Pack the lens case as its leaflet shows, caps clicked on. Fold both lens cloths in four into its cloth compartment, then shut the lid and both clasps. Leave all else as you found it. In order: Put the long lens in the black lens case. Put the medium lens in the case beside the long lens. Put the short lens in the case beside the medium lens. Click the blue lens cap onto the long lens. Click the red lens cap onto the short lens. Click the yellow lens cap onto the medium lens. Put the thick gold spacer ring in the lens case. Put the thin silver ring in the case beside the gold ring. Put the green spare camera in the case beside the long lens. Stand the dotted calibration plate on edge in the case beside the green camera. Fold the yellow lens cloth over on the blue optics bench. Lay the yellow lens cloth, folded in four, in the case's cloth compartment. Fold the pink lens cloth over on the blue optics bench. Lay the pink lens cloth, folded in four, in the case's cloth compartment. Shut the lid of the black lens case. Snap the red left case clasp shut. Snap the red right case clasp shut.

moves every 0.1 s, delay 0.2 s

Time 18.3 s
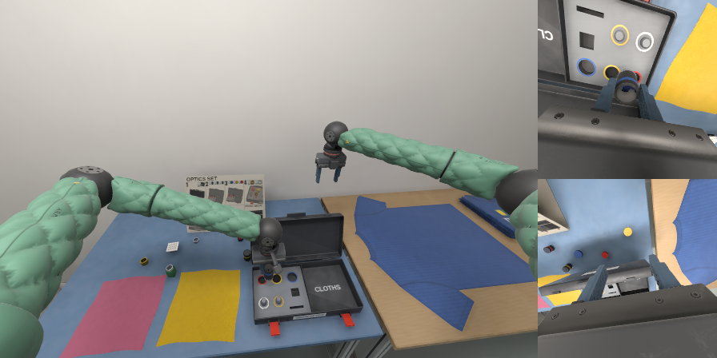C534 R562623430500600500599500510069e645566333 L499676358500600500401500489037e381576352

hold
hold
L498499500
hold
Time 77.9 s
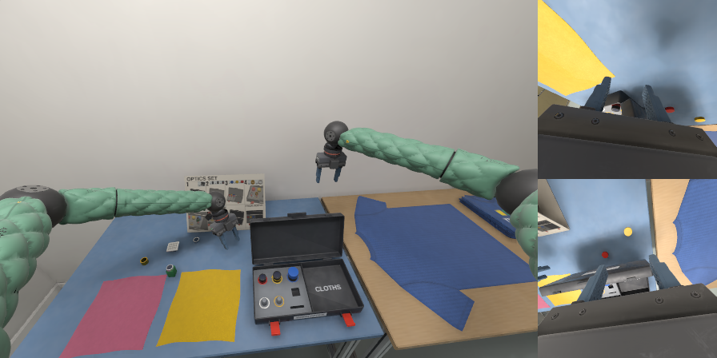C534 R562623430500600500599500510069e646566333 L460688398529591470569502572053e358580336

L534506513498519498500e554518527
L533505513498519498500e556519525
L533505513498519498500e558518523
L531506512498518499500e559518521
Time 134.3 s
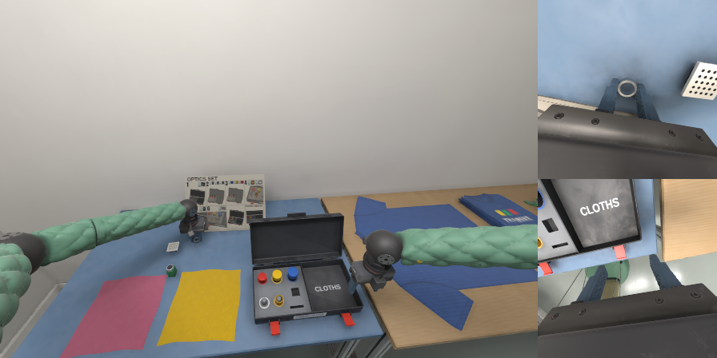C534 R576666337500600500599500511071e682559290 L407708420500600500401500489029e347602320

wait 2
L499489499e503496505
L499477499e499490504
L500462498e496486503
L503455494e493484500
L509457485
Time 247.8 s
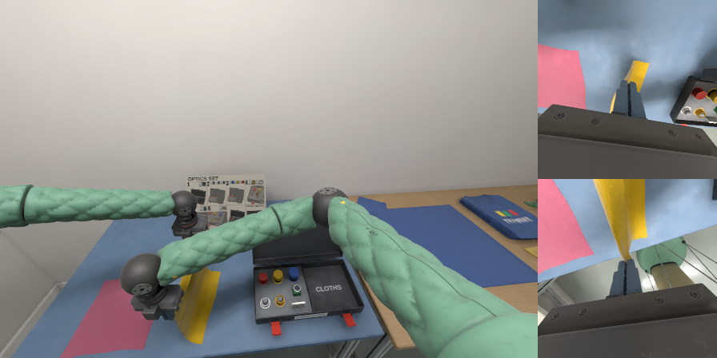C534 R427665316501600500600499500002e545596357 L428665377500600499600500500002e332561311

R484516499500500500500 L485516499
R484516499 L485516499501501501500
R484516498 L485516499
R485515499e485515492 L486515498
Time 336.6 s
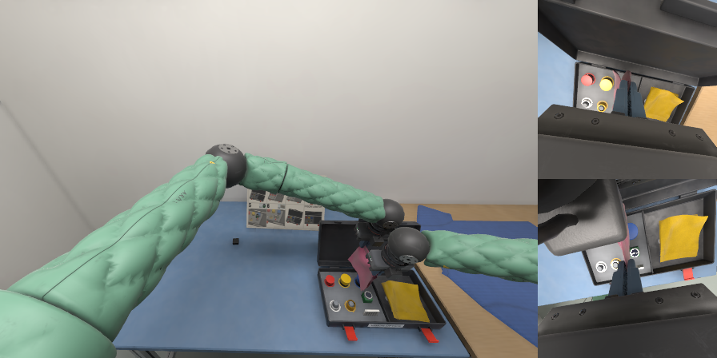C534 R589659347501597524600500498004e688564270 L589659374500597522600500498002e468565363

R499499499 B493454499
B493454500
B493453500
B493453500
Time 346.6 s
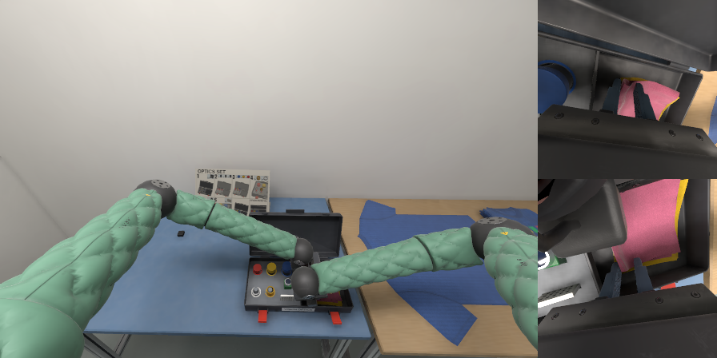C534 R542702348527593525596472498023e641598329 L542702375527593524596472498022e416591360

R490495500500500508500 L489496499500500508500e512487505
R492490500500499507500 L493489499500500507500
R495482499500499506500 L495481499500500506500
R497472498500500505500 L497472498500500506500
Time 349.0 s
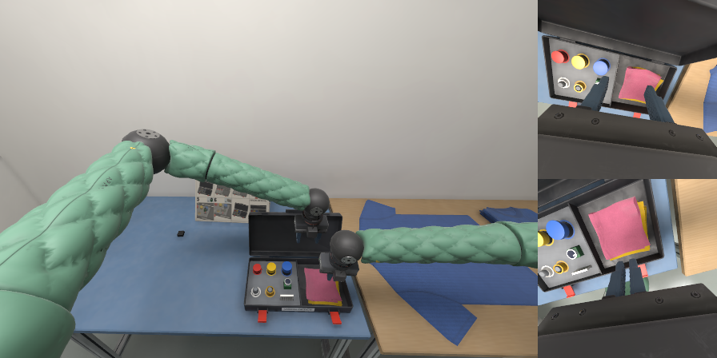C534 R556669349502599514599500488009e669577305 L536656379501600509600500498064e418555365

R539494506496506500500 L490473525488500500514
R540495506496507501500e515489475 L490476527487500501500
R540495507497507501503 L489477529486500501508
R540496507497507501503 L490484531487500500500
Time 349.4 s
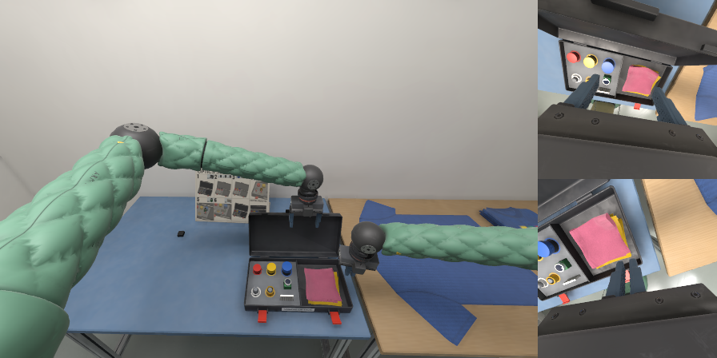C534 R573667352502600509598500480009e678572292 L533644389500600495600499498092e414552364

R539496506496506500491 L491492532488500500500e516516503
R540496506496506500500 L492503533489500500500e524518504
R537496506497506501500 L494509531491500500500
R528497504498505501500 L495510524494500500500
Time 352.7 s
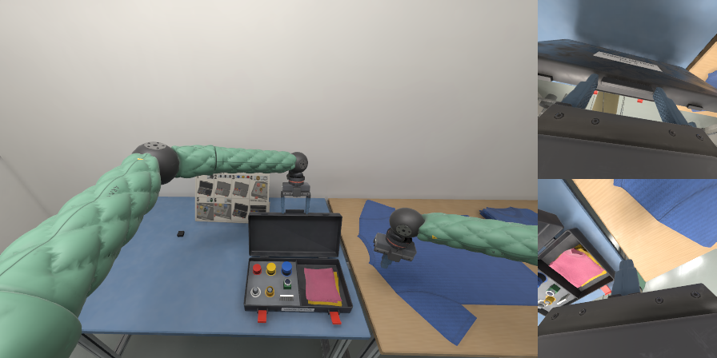C534 R602665357500600500593500464000e687566273 L527650410499594466600501498090e422564365

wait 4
L499497495501500499500
L499496492503500499500
L499494487504500499500
L499492483505500499500
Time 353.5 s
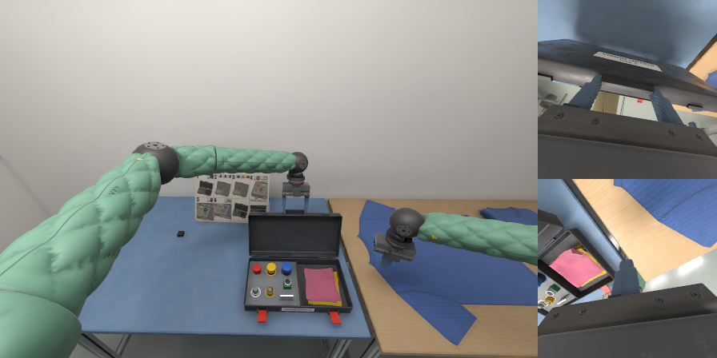C534 R602665357500600500593500464000e687566273 L527650410499594467600501498080e421564365

L499492479506500499500e496491500
L499491476508500499500e495490500
L499492475508500500500e494490499
L498493474508501500500
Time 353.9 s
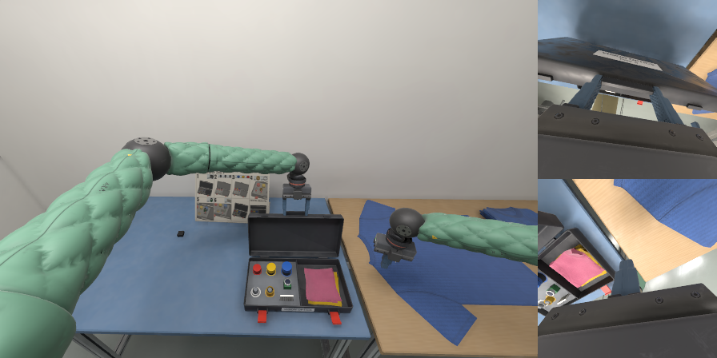C534 R603665357500600500593500464000e687566273 L527648404499597475600500499080e416560364

L498495475508501500500
L498496475508501500500
L498497474508501500500
L498498474508501500500e502492500
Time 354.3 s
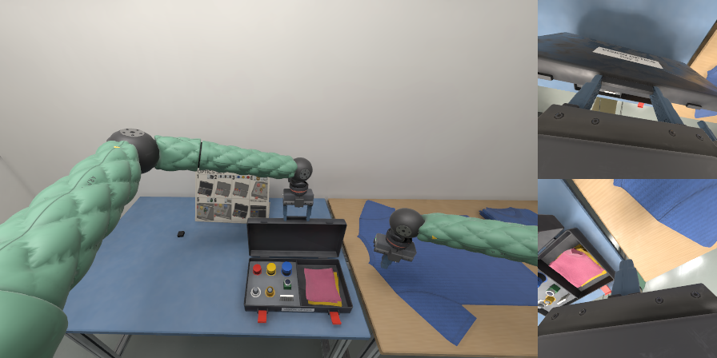C534 R603666357500600500593500464000e687567273 L527646395500599488600500499080e411554364

L498500474508500500500
L499501474508500500500
L498502474508500501500
L498503475508500501500
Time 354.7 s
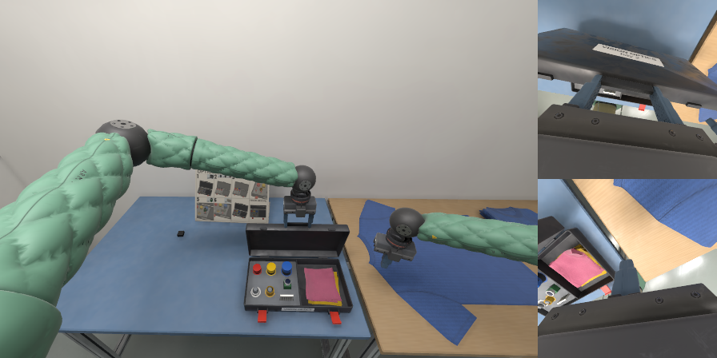C534 R603665357500600500593500464000e687566273 L527645385500600501600500498080e408549363

L498504475508500500500
L498505475508500500500
L498506478507500500500e510500502
L498505482506500500500
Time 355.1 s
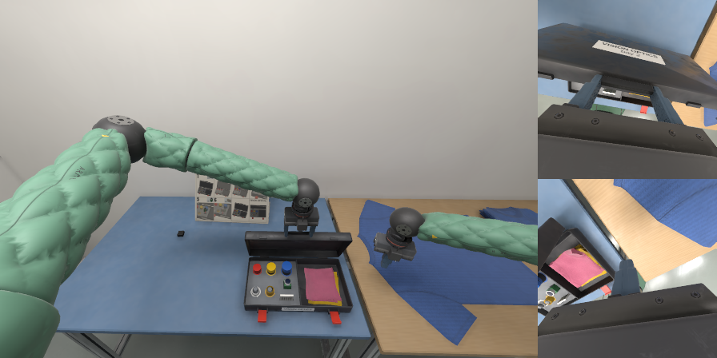C534 R603665358500600500593500464000e687566274 L526646375501599513600500498080e408546363

L499504486505500500500
L499503490503500501500
L499501494
hold
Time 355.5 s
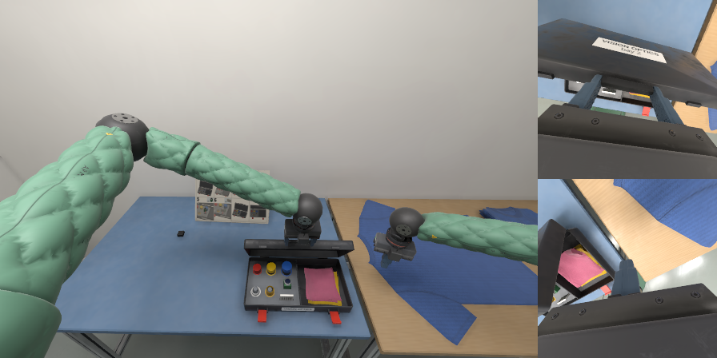C534 R603665358500600500593500464000e687567274 L526649368501597524600500498080e410545363

hold
L498501496501500500500
L498502493502500500500
L498505489504500500500
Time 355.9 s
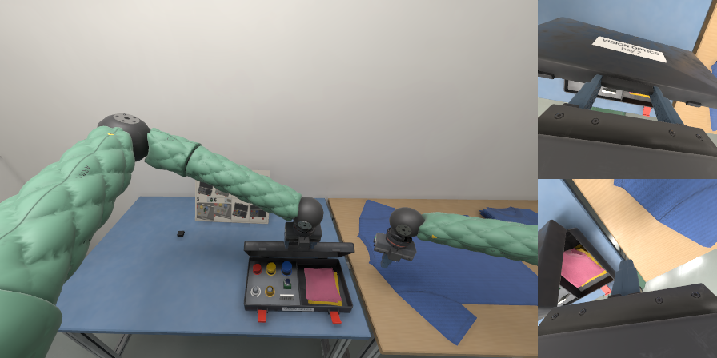C534 R603665358500600500593500464000e687566274 L526649366501597525600500498080e410546363

L498507485505500500500
L499509482506500500500
L499511480507500500500
L498512481508500500500
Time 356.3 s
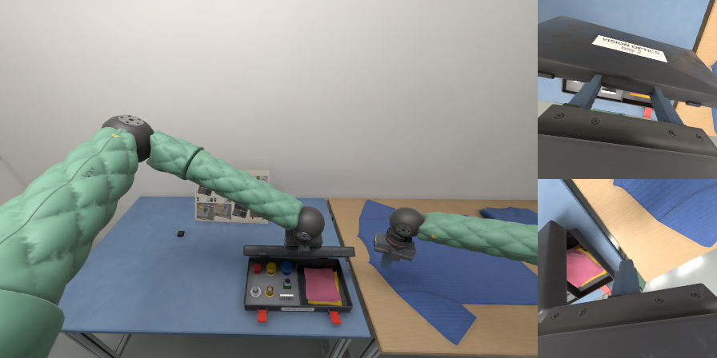C534 R602665358500600500593500464000e687567274 L526652362501595532600500498080e412546364

L498514480508500500500
L498515481508500500500
L498515482508500500500
L498516484508500500500
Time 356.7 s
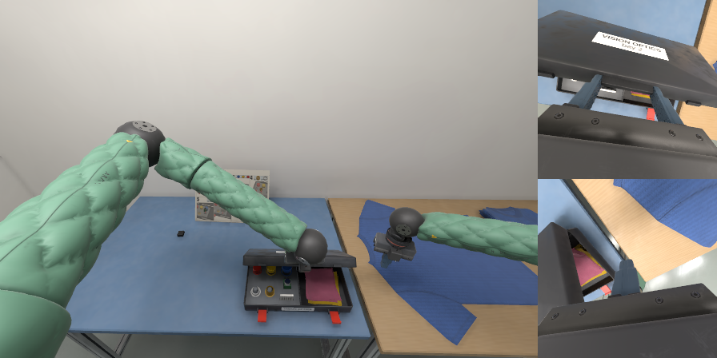C534 R602665358500600500593500464000e686567274 L526657355501590543600500498080e417550365

L498517484508500500500
L498517485508500500500
L498518485508500500500e523518501
L498518487508500500500
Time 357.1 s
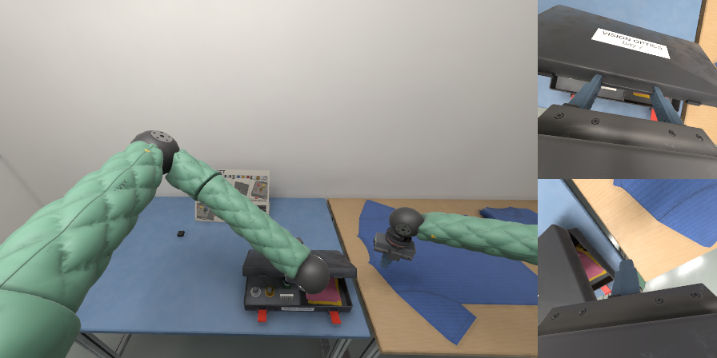C534 R602665358500600500593500464000e686567275 L526664348501585553600500498080e424557366

L498520487508500500500
L498521488508500500500
L498520490508500500500
L498519491508500500500
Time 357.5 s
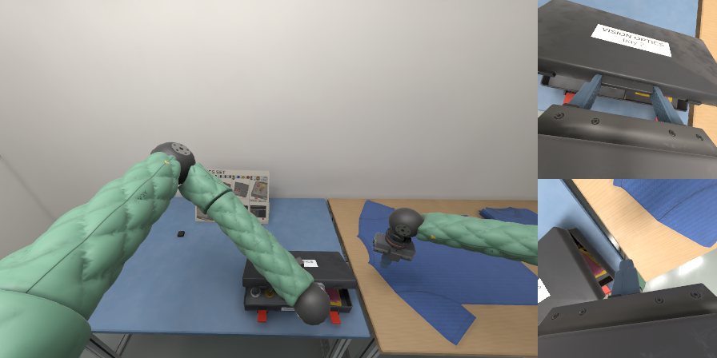C534 R602666358500600500593500464000e686567275 L526672343501577564600500498080e433565367

L498521492508500500500
L498522493508500500500
L498521494508500500500
L498519495507500500500
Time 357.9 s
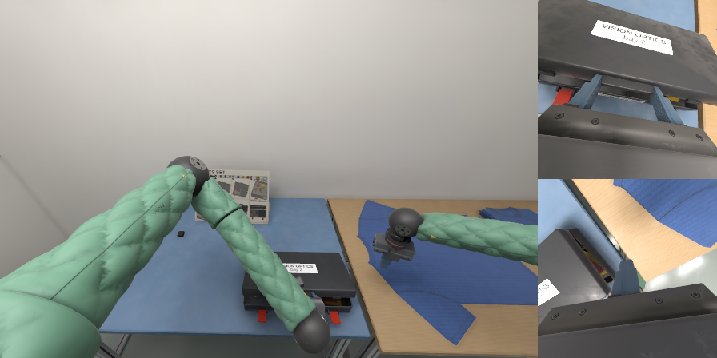C534 R602666358500600500593500464000e686567275 L525681339501569572600500498080e441575366

L498516497506500500500
L498511498505500500500
L499509499e509507498
L499504500501500500500
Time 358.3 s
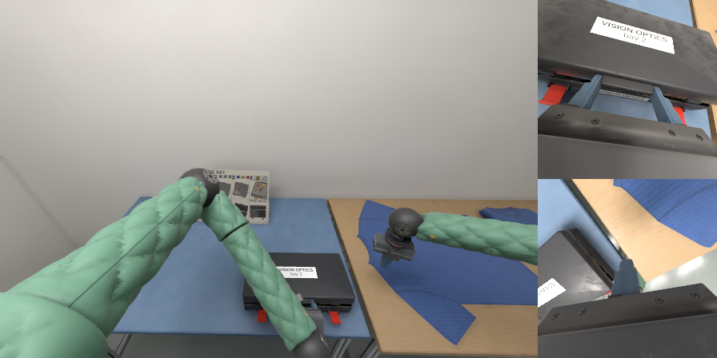C534 R602666358500600500593500464000e686567275 L525688337502561579600500498080e447583364

hold
hold
hold
R491500499500501500500 L498500501
R481501500 L498501501501500500500
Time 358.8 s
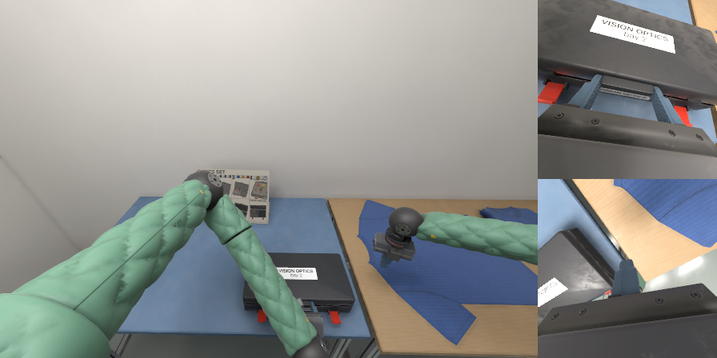C534 R602665358500600500593500464000e686567275 L525690337501560580600500498080e450585363

R468502500500502500500 L498502500
R461503501e486505533 L498502500501500500500
R457504501500503500500 L498503500501500500500
R456503501501503500500 L498503500501500500500
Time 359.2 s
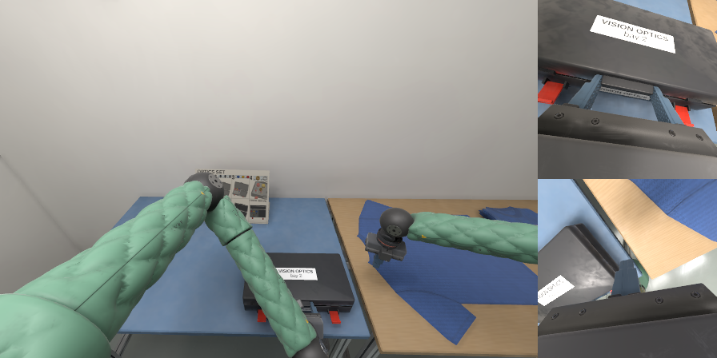C534 R593666358500600500593500462000e684568280 L525691337501559581600500498080e450586363

R457504499500503500500 L499502500501500500500
R457504499500502500500 L499501501501500500500
R458504500500503500500 L499500501
R458505501e477510534
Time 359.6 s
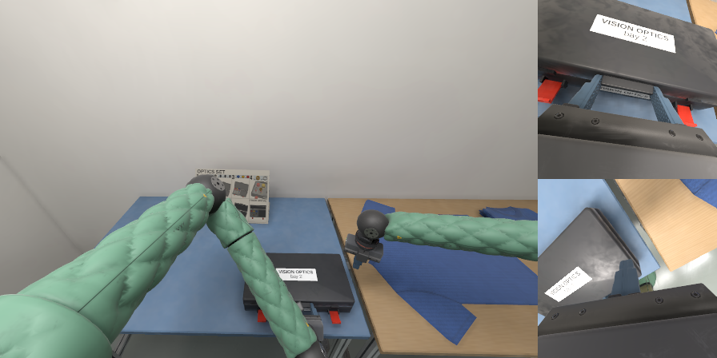C534 R576668359500600500591500458000e677571293 L525692336501557582600500498080e452588363

R458507501e474511535
R459509501500501500500e474512533
R459510500e473515531
R459510501e472515530
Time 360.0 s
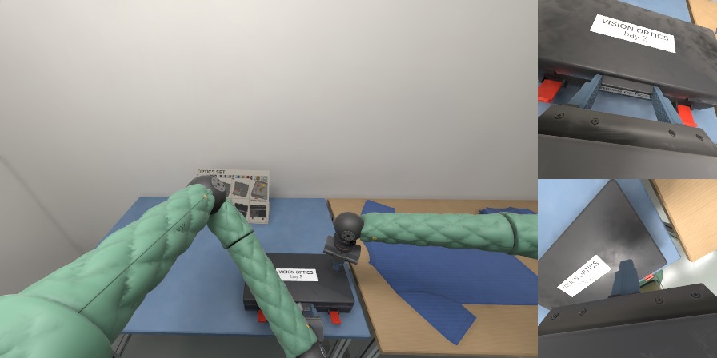C534 R559672359500600500590500456000e668575307 L526692336501557582600500498080e452588362

R459511501e471515529
R459512501e470516528
R462515500e471516525
R468518500
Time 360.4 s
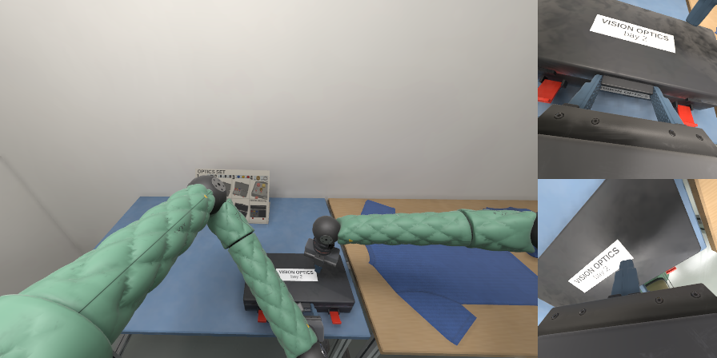C534 R543677360500600499590499456000e657581320 L526693336501557582600500498080e453589362

R481518500
R493514499
R499508499501500500500
hold
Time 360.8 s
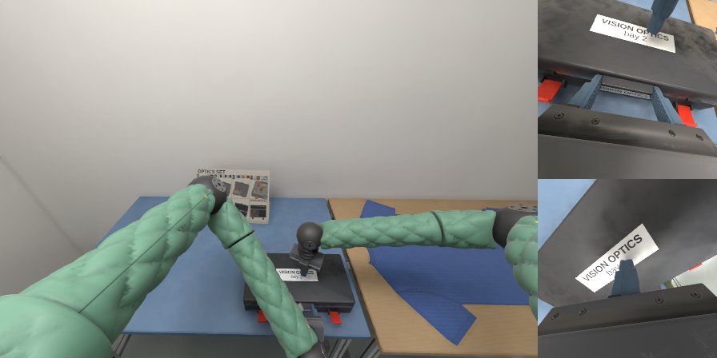C534 R533684360500600499590499456000e647587328 L526692336501557582600500498080e453589362

hold
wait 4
R498499499
hold
hold
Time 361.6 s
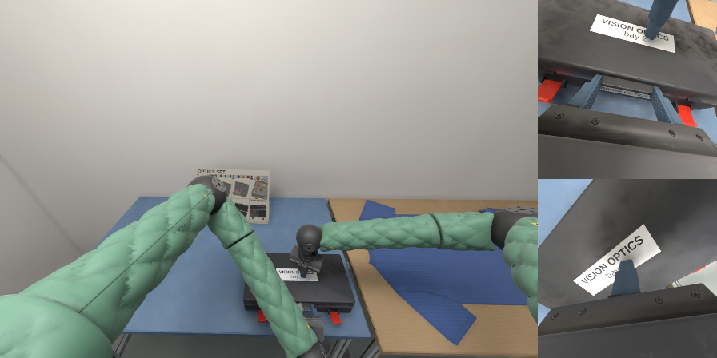C534 R533686360500600500590500456000e646588328 L526692336501557582600500498080e453588362

hold
R499501499
R499503499
R499504499
R499504499 L499499501500500500514
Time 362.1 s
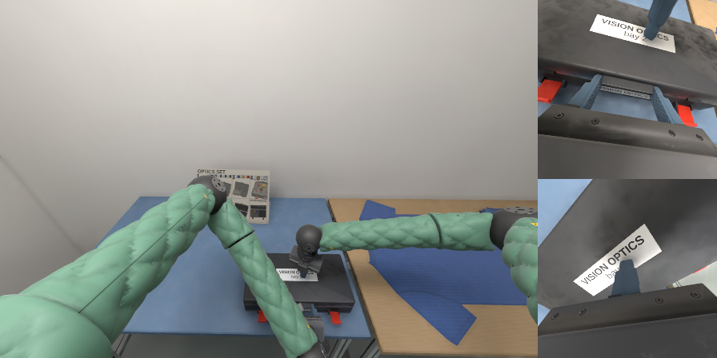C534 R533686360500600500590500456000e646589328 L526692336501557582600500498080e453588362

R499503499
L499498501
L498498501
R499501499
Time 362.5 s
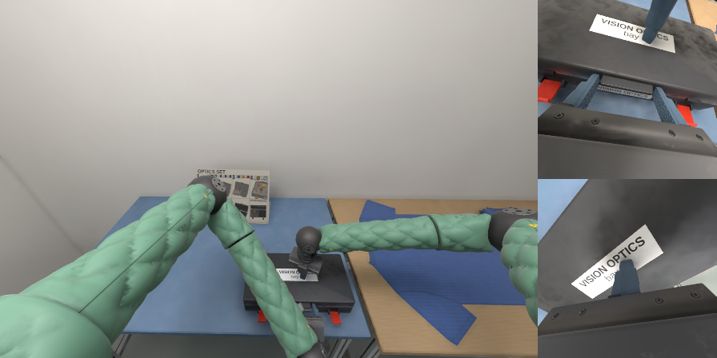C534 R533688360500600500590500456000e646590328 L526692336501557582600500498094e453589362

hold
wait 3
L499495496
L499492491500500500494
L496490485
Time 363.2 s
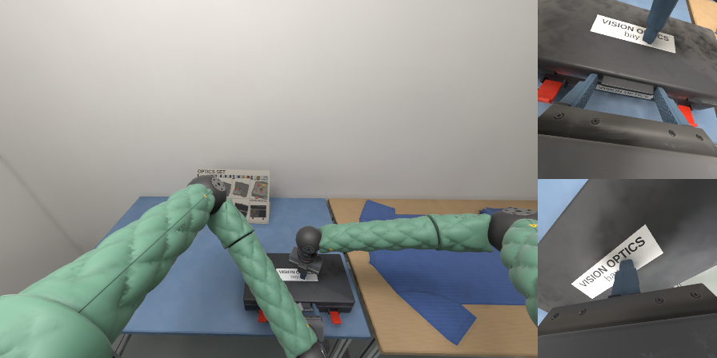C534 R533688361500600500590500456000e646590328 L526692336501557582600500498094e453588362

L492491480499500500474
L486495480498500500500
L481500482497500500480
L478504484496500500500
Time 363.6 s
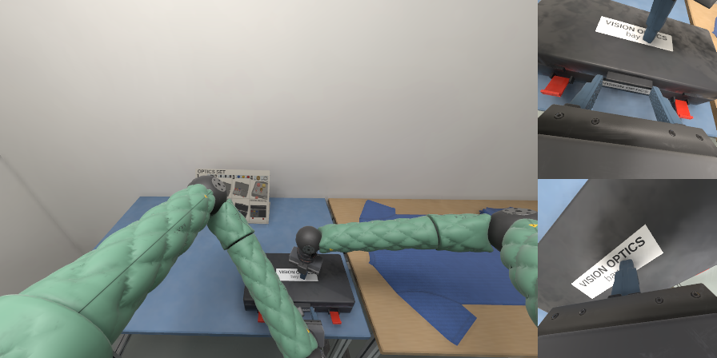C534 R533688360500600500590500456000e646590328 L524689331502557582600500498068e453589362

L478505485496500500480e486501501
L477505486496500500500
L478505487496500500490
L476506489496499500500
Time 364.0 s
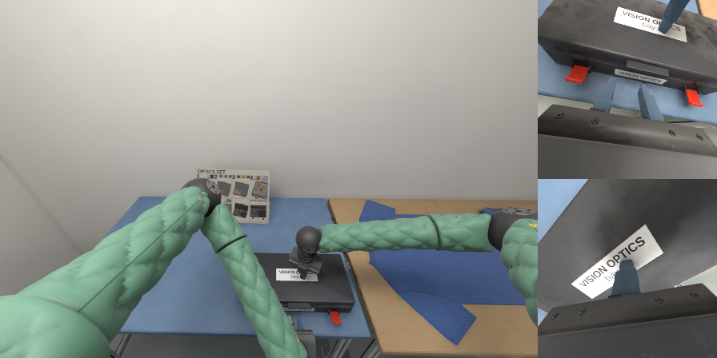C534 R533688360500600500590500456000e646590328 L517691324502561579600500498028e448591362

L475508493497499500493
L474508496497500500500
L474509498496500500495e466502499
L474509500496500500500e453508496
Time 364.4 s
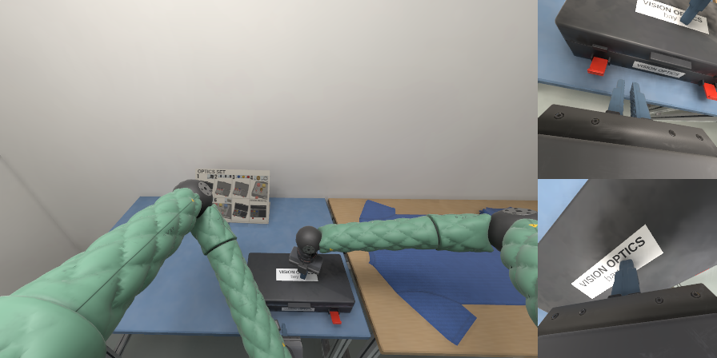C534 R533688360500600500590500456000e646590328 L507693320501565576600500499011e441592362

L476510500496500500495e449514492
L480513502e451517490
L486516504498500500500e458519488
L493515505e469516489
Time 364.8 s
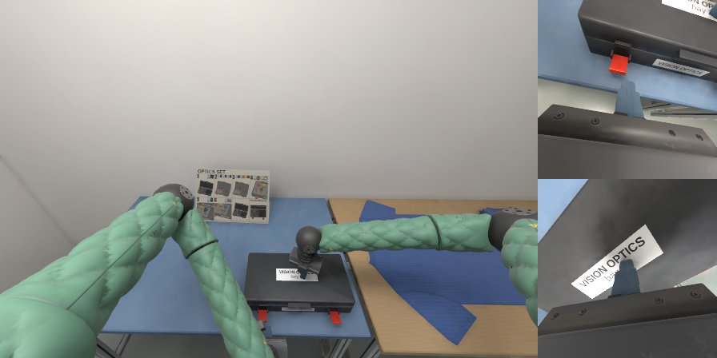C534 R533688360500600500590500456000e646590328 L497698320501569572600500498000e425596360

L497510504e480511492
L499504502e489504496
Le496500499
L500499499
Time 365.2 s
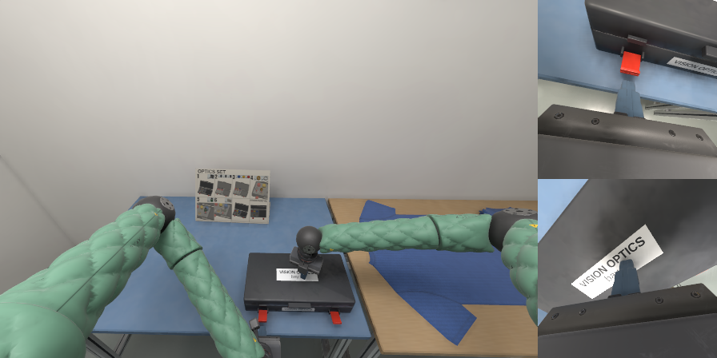C534 R533688360500600500590500456000e647590328 L494704322501571571600500499000e413603356

hold
hold
hold
L499499503e492500498
R499502499 L499499506e485502496
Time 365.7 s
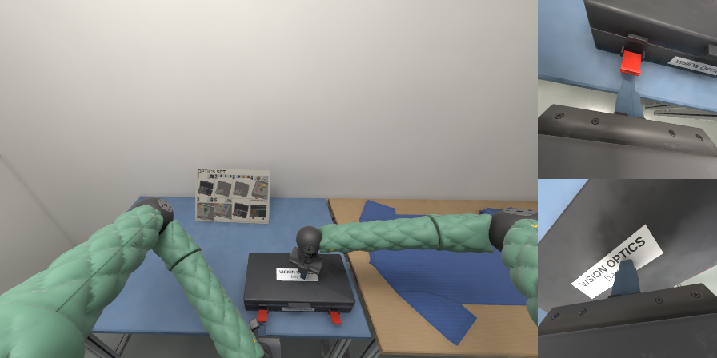C534 R533688360500600500590500456000e646590328 L494704323501571571600500498000e412604356

L498499508e482502495
L499498508e483502495
L499495507e484501495
L500492504e484501495
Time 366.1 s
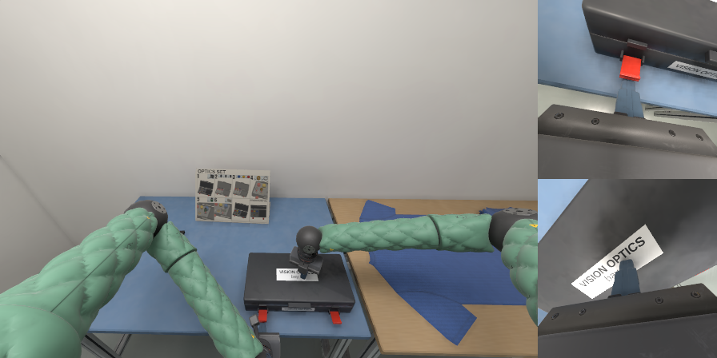C534 R533688361500600500590500456000e646590328 L494704325501571571600500498000e408605354

L500489504e484500495
L499488504e484500495
L499488505e484499496
L500488507e484499495
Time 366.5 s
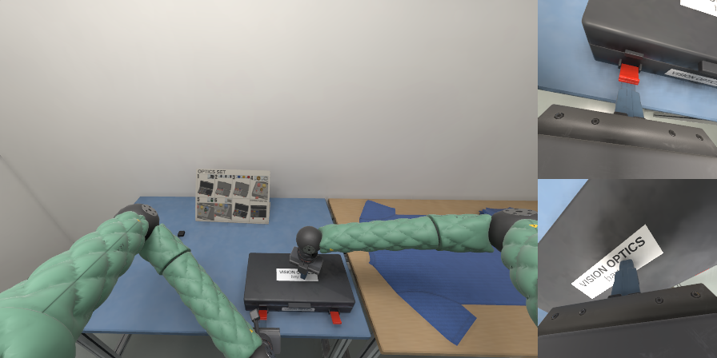C534 R533688361500600500590500456000e647590328 L494701328501571571600500499000e402607352

L500489508e484499495
L499491510e485498495
L499494509e489497497
L499496508
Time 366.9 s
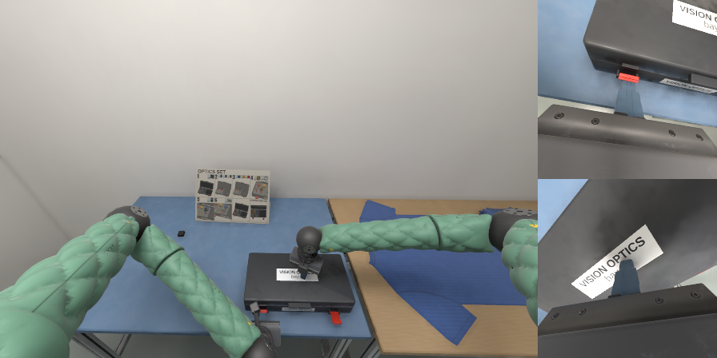C534 R533688361500600500590500456000e647590328 L495697331501571570600500498000e396607350

L500498505
L499498504
hold
L499499502
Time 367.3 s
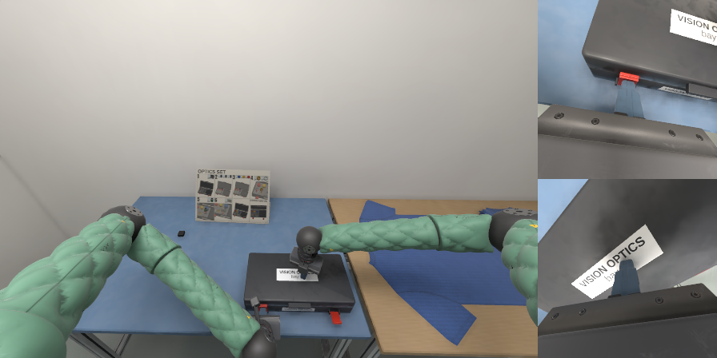C534 R533688361500600500590500456000e647590328 L495696334501571571600500498000e394606349

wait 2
L499500503
L499500504
L499500505
hold
L499500506
hold
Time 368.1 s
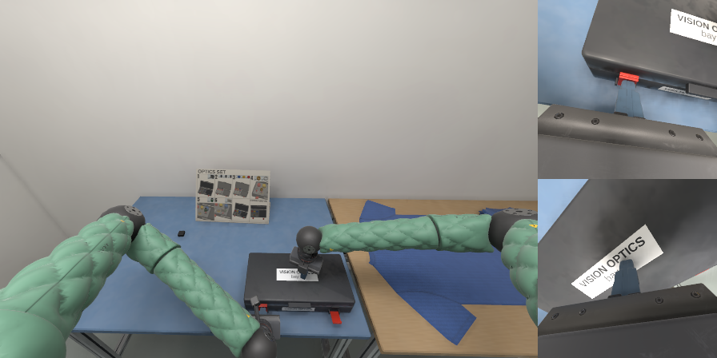C533 R533688361500600500590500456000e647590328 L495696334501571570600500498000e393606350

hold
hold
L499499500
L500499495
L502500486
